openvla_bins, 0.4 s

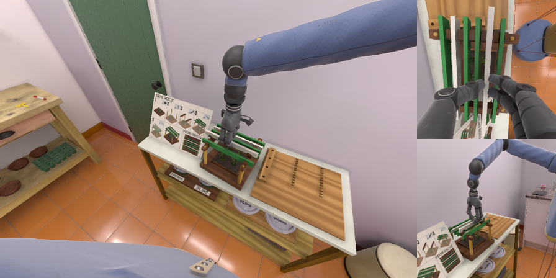R 100 5 723, 3 68 73, -57 61 -55, 3, tips 0 -14 176, 15 12 178, -15 12 178. Base. Camera 746, 0 -71 -71

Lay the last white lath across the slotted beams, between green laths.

129 140 139 126 127 129 0 128 128 128 128 128 128 128 128 128 128 128 128
